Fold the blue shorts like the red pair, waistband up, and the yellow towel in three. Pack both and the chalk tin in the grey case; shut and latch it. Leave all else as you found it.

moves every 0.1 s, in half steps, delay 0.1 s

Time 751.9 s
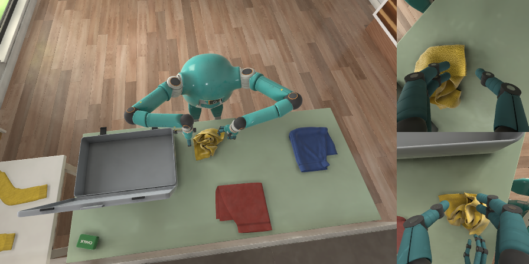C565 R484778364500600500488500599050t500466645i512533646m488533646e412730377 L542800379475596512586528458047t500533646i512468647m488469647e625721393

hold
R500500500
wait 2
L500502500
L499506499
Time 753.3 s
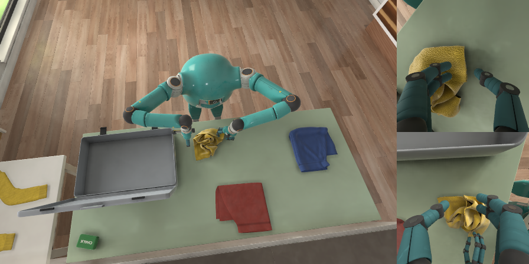C565 R483779364500600500487500599051t500466645i512533646m488533646e411731378 L541805380475596512586528458041t500529645i512471646m488472646e623722391

L494500502t500499500i500501500m500501500
Lt500492498i500506499m500506499
L496500501t500501502i500501501m500501501
L496500504t500498500i500502500m500502500
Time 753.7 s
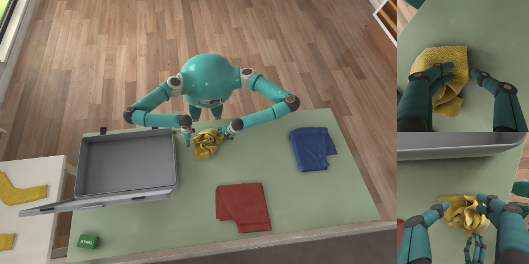C565 R483779364500600500487500599051t500466645i512533646m488533646e411731378 L540805380475596513586528458031t500524644i512476646m488476646e623722391

L496500504501500501500t500489497i500509498m500509498
L496500501t500478490i500518494m500517494
L496500501499500499500t500475489i500520493m500520493
L494498502t500482491i500516494m500516494
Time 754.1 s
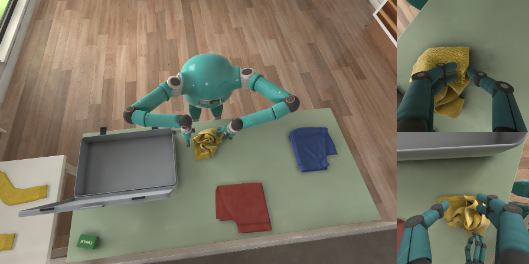C565 R483779364500600500487500599051t500466645i512533646m488533646e411731378 L539805381474596513586529458011t500513641i512485644m488485644e623723390

L494498502499500496500t500488495i500512496m500512496
L496498501499500496500t500488495
L496498501497500497500t500487495i500513496m500512496
L497498503497500497500t500486493i500514495m500514495
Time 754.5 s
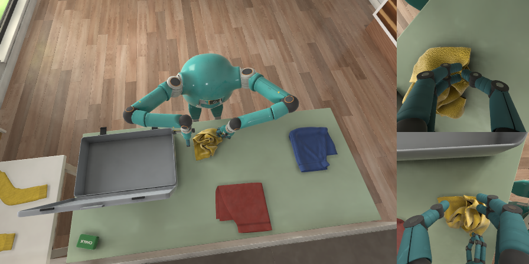C565 R483779364500600500487500599051t500466645i512533646m488533646e411731378 L538804381477596512587526457000t500506639i512491643m488491643e620721389

L497498503498500494500t500485492
L496498501t500484492i500515494m500515494
L494498502497500497500t500485492m500516493
L496498501497500497500t500485492i500507497m500517493
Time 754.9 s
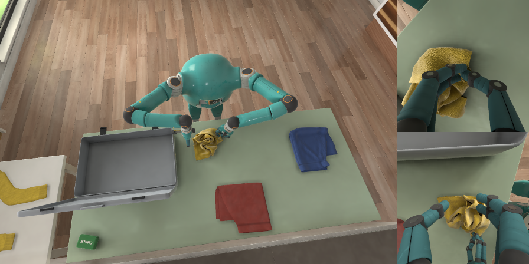C565 R483779364500600500487500599051t500466645i512533646m488533646e411731378 L537804382480597510587523457000t500504640i512500641m488491644e618720388

L499498501t500484491
Li500508496m500518492
Lm500519492
hold
hold
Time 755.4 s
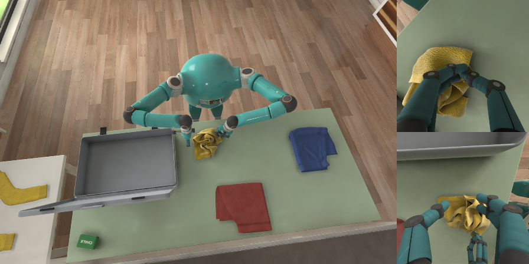C565 R483779364500600500487500599051t500466645i512533646m488533646e411731378 L537804382481598509588521457000t500503641i512500641m488490645e617719388

Lt500483490i500508496
Lm500519491
hold
Li500509496m500520491
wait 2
L500492500500504497500t500482490i500509495
L501484501499508496500
L503476500497510497500t500482489m500521490
L504470499497512497500t500482489i500510495
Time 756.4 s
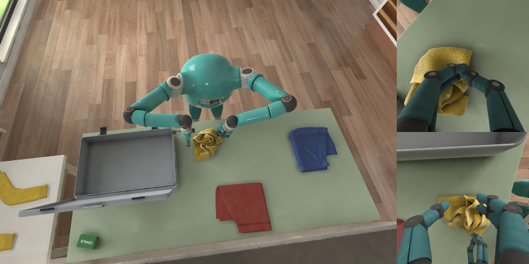C565 R483779364500600500487500599051t500466645i512533646m488533646e411731378 L537802382483598509587520454000t500503642i512501642m488490646e616718388

L504462499498516494500
L504460499498518494500
L503460497495520497500
L502460496493520498500
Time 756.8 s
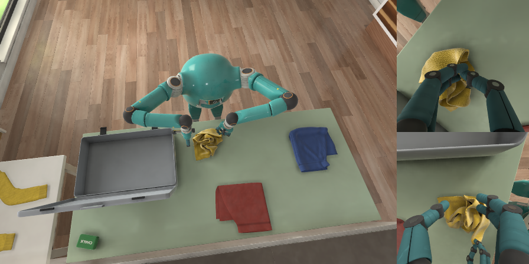C565 R483779364500600500487500599051t500466645i512533646m488533646e411731378 L538794382487599509581516444000t500503642i512501642m488490646e616715390

L502460496490520504500
L502462496487520509500
L502464496485522510500
L502462493485522510500
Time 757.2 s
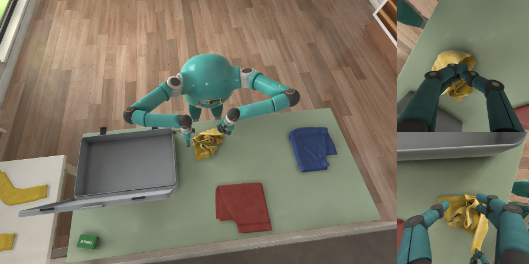C565 R483779364500600500487500599051t500466645i512533646m488533646e411731378 L539786381485599503571513431000t500503642i512501642m488490646e619711393

L502462490487522512500
L503464492487522512500e527494527
L503466492485522510500
L502464490485522510500
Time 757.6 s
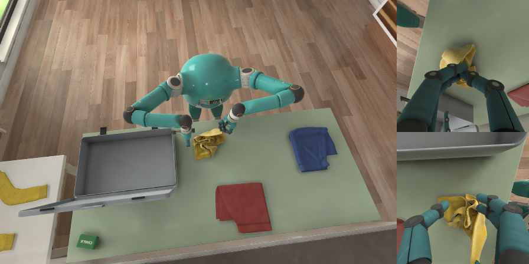C565 R483779364500600500487500599051t500466645i512533646m488533646e411731378 L539777379476597496557510419000t500503642i512501642m488490646e625710399

L502464487487522512500
L504466486487522512500
L504470486485520510500
L502474487488518508500
